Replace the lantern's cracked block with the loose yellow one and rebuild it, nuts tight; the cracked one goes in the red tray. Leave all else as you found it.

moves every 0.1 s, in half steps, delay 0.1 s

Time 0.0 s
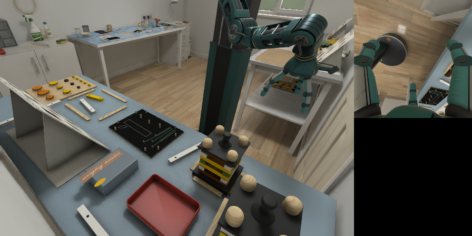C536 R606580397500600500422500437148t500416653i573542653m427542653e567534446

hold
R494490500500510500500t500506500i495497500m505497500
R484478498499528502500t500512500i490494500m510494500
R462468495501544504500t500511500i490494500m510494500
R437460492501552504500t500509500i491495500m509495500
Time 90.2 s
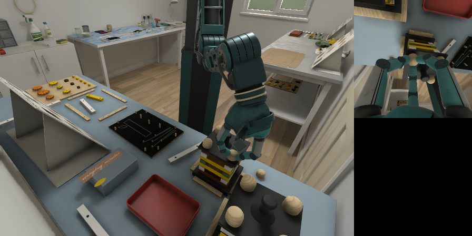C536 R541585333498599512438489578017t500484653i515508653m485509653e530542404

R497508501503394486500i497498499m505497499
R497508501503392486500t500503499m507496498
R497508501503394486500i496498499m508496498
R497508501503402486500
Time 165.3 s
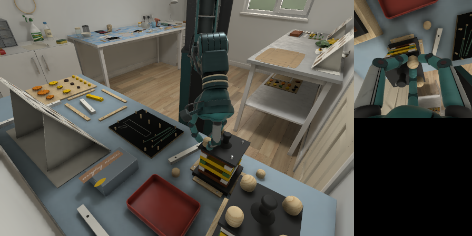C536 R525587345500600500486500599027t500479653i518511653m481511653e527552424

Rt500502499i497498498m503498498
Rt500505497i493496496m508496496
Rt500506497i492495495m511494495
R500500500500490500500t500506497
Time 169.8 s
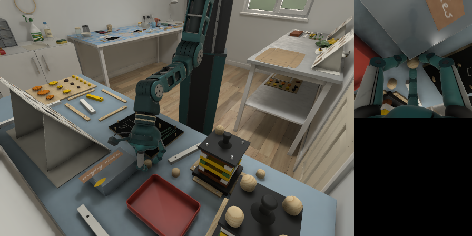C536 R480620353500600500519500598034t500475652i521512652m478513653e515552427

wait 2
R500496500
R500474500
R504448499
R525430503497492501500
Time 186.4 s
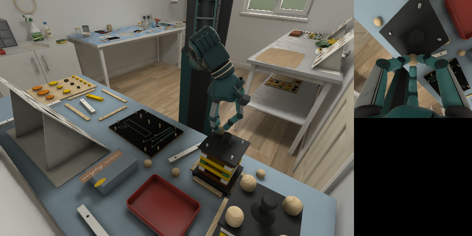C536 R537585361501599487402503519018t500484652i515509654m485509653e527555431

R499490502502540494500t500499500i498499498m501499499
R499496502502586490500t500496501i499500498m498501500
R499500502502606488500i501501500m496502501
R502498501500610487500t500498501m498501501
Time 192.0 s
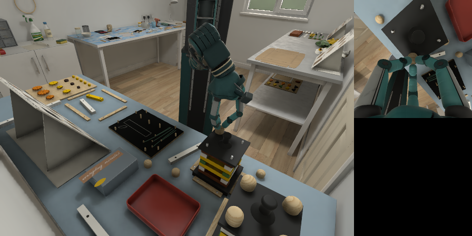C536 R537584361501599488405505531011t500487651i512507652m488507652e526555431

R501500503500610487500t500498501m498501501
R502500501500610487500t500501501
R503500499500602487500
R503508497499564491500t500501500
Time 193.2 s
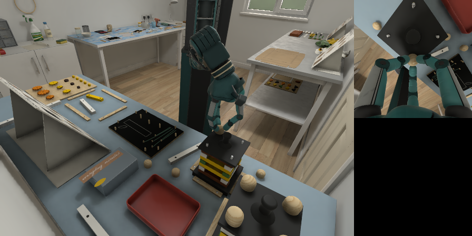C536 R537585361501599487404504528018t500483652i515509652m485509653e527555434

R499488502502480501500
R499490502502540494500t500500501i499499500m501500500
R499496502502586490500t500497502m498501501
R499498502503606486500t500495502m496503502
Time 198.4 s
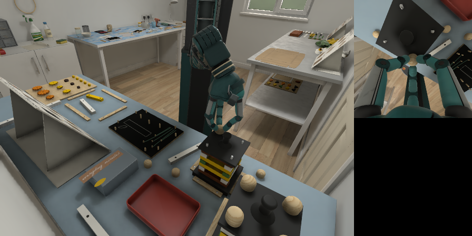C536 R537585361501599487412507546018t500483653i515509653m485509653e528556438

R499496502502432507500t500508499i495497499m506496498
R499488502502480501500
R499490502502540494500t500500499i499500499m501499499
R499496504502586490500t500497499
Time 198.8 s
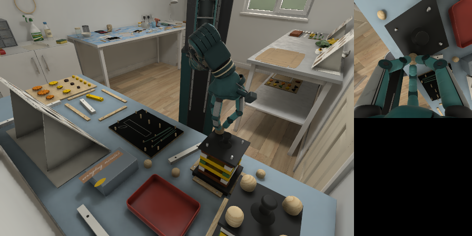C536 R537583361501599488401503514010t500488652i512507652m488507652e526554429

R499498502500606487500t500492499m497502500
R500498500500610487500t500496500m498501500
R502500501501610485500t500500501
R503500499500602487500
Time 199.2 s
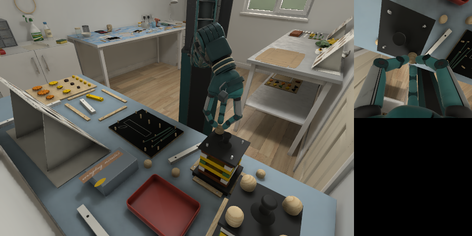C536 R537583361501599489433509574017t500482651i513508652m486508652e528557440

R503500499498564493500
Rt500501500
hold
R500500500500500500500
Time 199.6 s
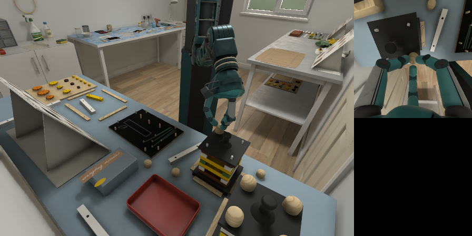C536 R537583361502599488476512596016t500484653i513508652m486508652e530557444

R500500500
R500502500
R500510500
R500518500501492503500
R500514500500454506500
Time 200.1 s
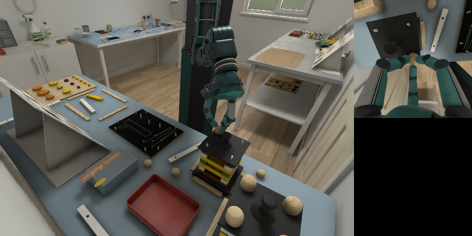C536 R537584361502599488476512596016t500484653i514508652m486508652e530557445

R500510500500414511500t500501500i500500501m501500501
R500508500500392513500t500503499m502499501
R500506500500386513500t500505499i499500502
R500506500500386513500t500507498i498499501m504498501
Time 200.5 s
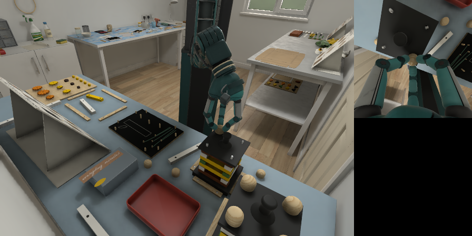C536 R537585361501599487430509571018t500482653i515509653m485509653e528557440

R500506500500396511500t500508497i497498500m506497499
R499496502502434507500t500508497i495497498m508496497
R499488502504482501500
R497490501502540494500
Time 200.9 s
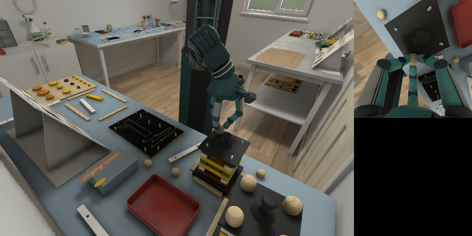C536 R537585361501599487400503509017t500485653i516509655m485509655e526554430

R497496501502586490500t500495501i499500497m498501498
R500498500502608488500i502501499m495503498
R502500501500610487500t500490503
R502500501500612487500t500497501i502501501m497501501
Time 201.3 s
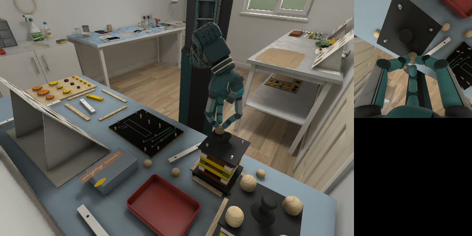C536 R537583361501599489419507558012t500485652i512507651m488507651e528556437

R501502498500604487500t500501500m500500502
R501508496498564493500
R501516496498516499500
R500514500498458506500m501499500
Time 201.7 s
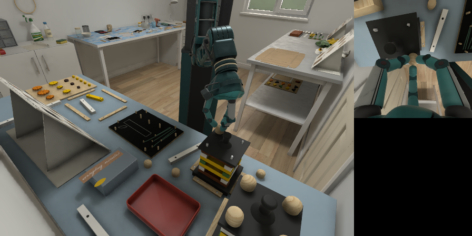C536 R537584361502599488476512596017t500483653i514508652m485509653e530557444

R499508502500412511500t500502500m502499500
R500508500500390513500t500504499i499499501m503498500
R501508498500386513500t500506498i498499501m505497499
R500506500500386513500t500507497m506496498
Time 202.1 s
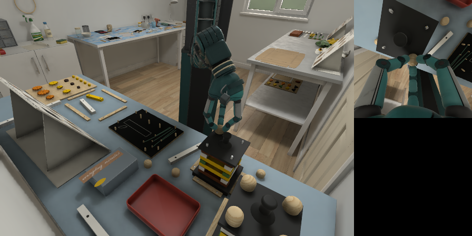C536 R537585361501599488423509563019t500483653i515509653m484509654e528557440

R500504500500392513500t500508496i496498499m508495496
R499496502500432506500i495497498m509495495
R499488502502482501500
R499490502502540494500
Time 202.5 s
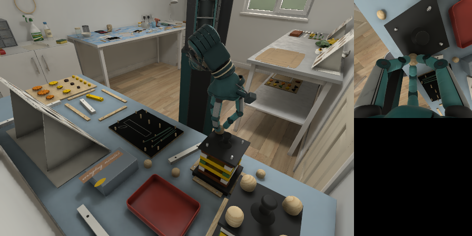C536 R537584361501599487400503509014t500486652i514508654m487507652e526554430

R499496502502586490500t500494503i500500498m497502501
R499498502500606487500t500493504i503502500m492505504
R502498501500610487500t500494503m490506505
R503500499501610485500t500499500i502501501m497502502
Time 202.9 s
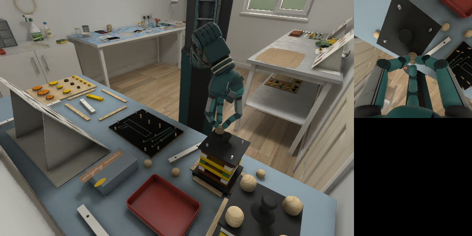C536 R537583361501599488419508558013t500485653i512507652m487507652e528556437

R503502499500602487500m502499499
R501510498498562493500
R501516498498516499500
R500514500500458506500
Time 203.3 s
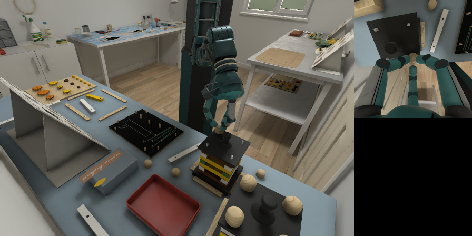C536 R537584361502599488475512596017t500484653i514508653m485509653e530557444

R499510502500412511500t500501500m502499499
R500508500500392513500t500503500i498499500m503498499
R500506500500386513500t500505499m505497499
R500506500500386513500t500506498i497498499m506497498
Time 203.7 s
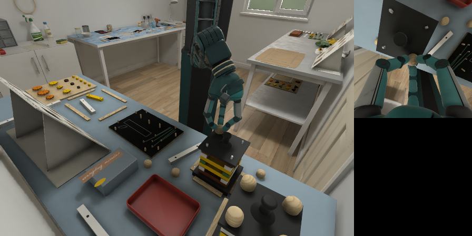C536 R537585361501599487423509563018t500483653i515509653m485509653e528557440

R500506500500394513500t500507497i496498499m507496498
R500496500502432507500t500508497i495497498m507496497
R499488502502480501500
R499490502502540494500
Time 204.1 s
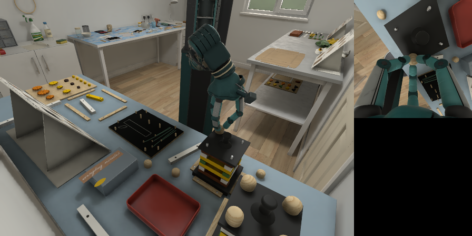C536 R537584361501599488400502509013t500486652i514508653m487507653e526554430

R499496502502586490500t500495501i502501500m497501500
R499498502502606488500t500493502m493504502
R502500501501610485500t500492502m492505502
R503500499500610487500t500498501m497501501
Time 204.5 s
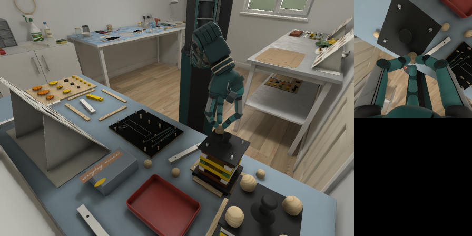C536 R537583361501599489426508566015t500484652i513508652m486508652e528556437

R501500498500602489500m501499500
R501500498498564493500t500502500
hold
Rm501499500
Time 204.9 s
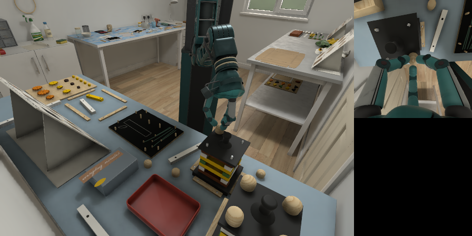C536 R537583361502599488476512596017t500484653i514508652m485509653e530557444

R499500502500500500500
hold
R500502500
R501510498
R501518498500492500500
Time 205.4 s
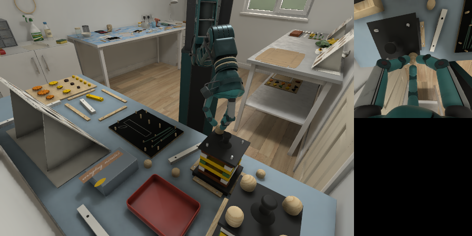C536 R537583361502599488476512596016t500484653i514508652m486508653e530557444

R500514500500454506500
R499510502500412511500i499499500m501499499
R500508500500392513500t500501499i498499500m502499499
R498508499500388513500t500503498i497498501m503498499
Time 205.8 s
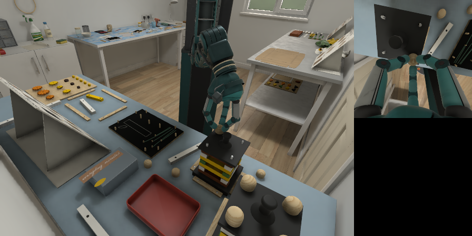C536 R537585361501599488438510578018t500483653i515509652m485509653e529557442

R498506499500386513500t500504497i496498500m504498498
R500504500500396513500t500506497i496497499m505497498
R500496500502434507500t500507497i495497498m506497498
R499488502502482501500
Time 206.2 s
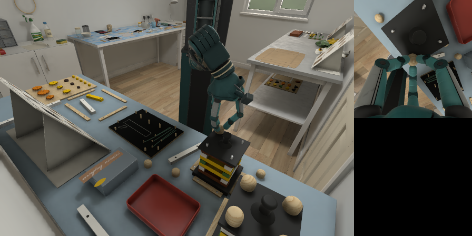C536 R537585361501599487402503518017t500483652i515508654m485508652e527555431

R499490502502540494500
R501496503502586490500t500496503i502501499m498501501
R501498503502608488500t500495503i504502500m494503502
R502498501501612485500i506503500
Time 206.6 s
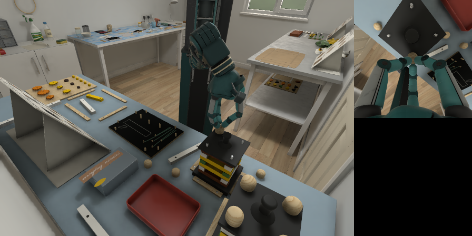C536 R537583361501599489413507549010t500486651i511507652m488507652e527555434

R501500498500610487500i502501501m498501501
R501502498500602489500
R501508498498564493500m502499500
R501516498498516499500i499499500m502499499
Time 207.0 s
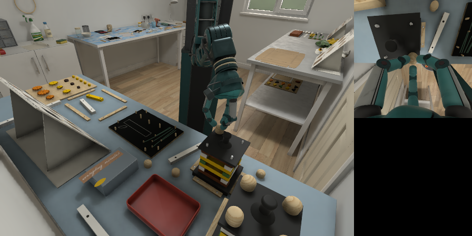C536 R537583361502599488472512595017t500484653i515509653m485509653e529557443

R500514500500458506500
R499510502500412511500
R500508500500390513500t500503499i498499500m502499499
R500508500500386513500t500505498i497498499
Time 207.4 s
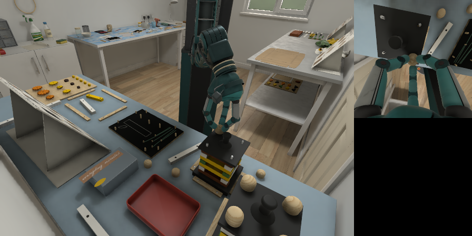C536 R537585361501599488438510578018t500482653i515509653m485508653e529557442

R500508500500386513500t500507497i496498499m503498499
R500504500500394513500t500508497i495497498
R500496500500432506500t500509497i494497498m504498499
R499488502502482501500
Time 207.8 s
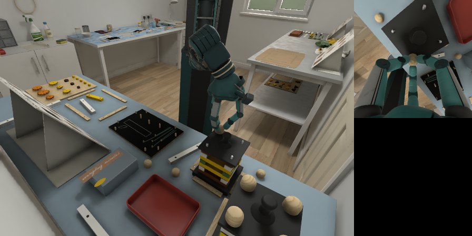C536 R537585361501599487401502512017t500484652i514508653m485509653e527555431

R499490504502540494500
R499496504502586490500t500494502i502501500m499500500
R499498502503606486500t500491503i504503501
R500500500501610485500t500487504i506503502
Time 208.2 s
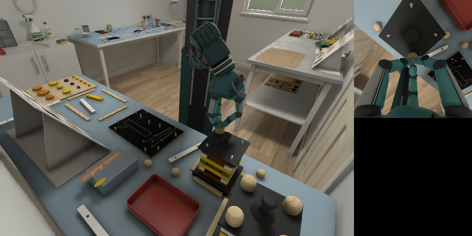C536 R537583361501599488409506540007t500490651i511506652m488507652e527555434

R503500499500610487500t500497501i502501501
R503500499500602489500t500502499
R501508498498564493500i499499499
R501518498498516499500t500503499
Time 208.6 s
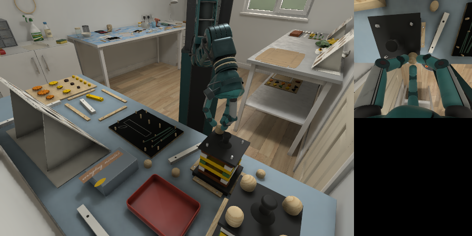C536 R537583361502599488472512595018t500482653i515509653m486508652e529557443

R500516500500458506500
R499508502500412511500t500502500i499499500
R500508500500392513500t500504499m501499500
R501508498500386513500t500506499i497498501m502499501
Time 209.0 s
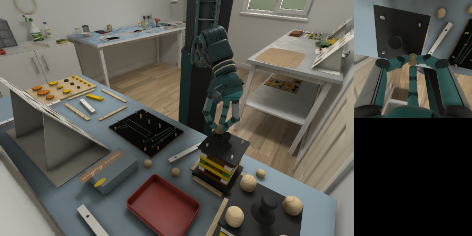C536 R537585361501599488446511584018t500482653i515508652m485509652e529557442

R500506500500386513500t500507498m503498500
R499504502500392513500i495497499m505497499
R499498502502432507500t500507497m507496498
R499490502502482501500
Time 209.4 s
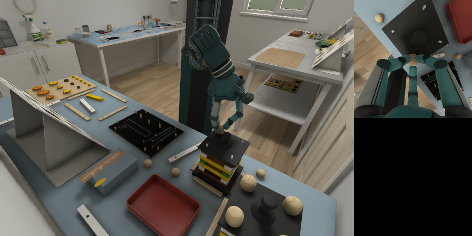C536 R537584361501599487401503512017t500484653i515509654m484509654e527555431

R499490504502540494500
R499494504502586490500t500497501i500500498m500500498
R499498502503606486500t500491502i503502498m497502497
R502500501501610485500t500489503i504502500m496503499
